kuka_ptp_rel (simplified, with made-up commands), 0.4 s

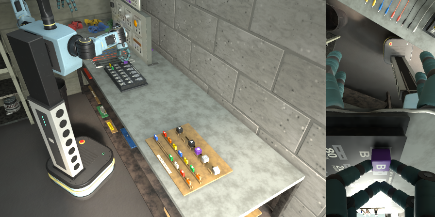R joints 86 2 -107 51 90 -101 75, 521 -113 922, -20 -42 -88, 89 -45 2, 19, tips 19 -17 129, 19 18 130, -19 4 126, -19 -5 126. L joints 153 53 -121 98 -52 107 -49, 402 271 1261, 0 0 -100, 0 -100 0, 112, tips 19 66 131, 19 -66 131, -19 -66 131, -19 66 131. Torso joints 731. Base. Camera -778 -1250 1828, 66 41 -63, 53 -85 1

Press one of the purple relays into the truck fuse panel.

R: PTP_REL {A1 0.02, A2 0.08, A3 -0.01, A4 0.15, A5 0.02, A6 0.02, A7 0.07}
R: GRIP(31.2)
R: SET_thumb({thumb_x -0.2, thumb_y -38.4, thumb_z 17.4})
R: SET_index({index_x 0.0, index_y 53.0, index_z 32.6})
R: SET_middle({middle_x 0.0, middle_y 40.5, middle_z 26.0})
R: SET_ring({ring_x 0.0, ring_y -40.3, ring_z 26.0})
L: PTP_REL {A1 0.04, A2 0.02, A3 0.01, A4 0.09, A5 0.02, A6 -0.01, A7 0.07}
